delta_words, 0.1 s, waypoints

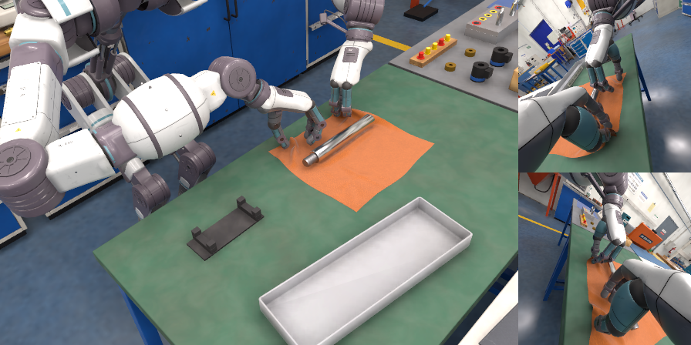R 40 718 930, 13 99 1, 97 -12 22, 38, tips 21 27 154, 29 85 154, 6 85 154. L 162 715 1038, 1 100 0, 31 -1 95, 0, tips 23 -55 150, 34 -71 155, 6 -64 152. Camera 744, -5 66 75, 100 7 0

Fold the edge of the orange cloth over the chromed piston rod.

R right 4 down 1 away 2 tipaway 0 close 4t502503499i500500500m500499500 L right 0 tipaway 0t502476489i496522490m500504497
